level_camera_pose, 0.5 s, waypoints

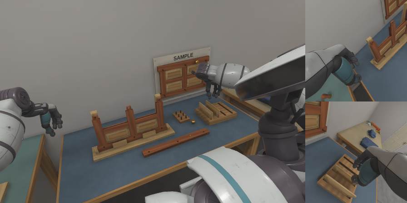R 377 623 1099, 1 100 0, 89 -1 46, 27, tips 21 34 153, 34 81 155, 9 82 154. L -498 474 636, 0 100 0, 10 0 -100, 34, tips 21 -31 153, 33 -85 155, 9 -85 155. Base. Camera 1610, -4 50 87, 100 9 0
R594656525501600500589499546027t500500500i500500500m500500500 L375619409500600500510500400034t500500500i500500500m500500500 B500500500

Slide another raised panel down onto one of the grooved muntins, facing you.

R597668528502600500594498535027t500499500 L371619405500600500508500400034i501499500
